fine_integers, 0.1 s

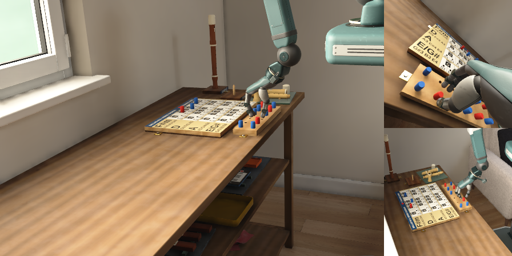R 428 -33 836, 0 0 -100, 99 -13 0, 24, tips 15 27 124, 24 66 125, 6 66 125. Base. Camera -202 1444 1318, 49 -81 -31, -86 -50 -7
42755,-3320,83595,-23662,-20665,-48,2402,1467,2709,12437,2393,6591,12543,603,6630,12482,0,0,0

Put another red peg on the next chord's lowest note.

42654,-3124,82286,-23603,-20778,-35,2428,1477,2705,12439,2396,6586,12544,600,6636,12479,0,0,1
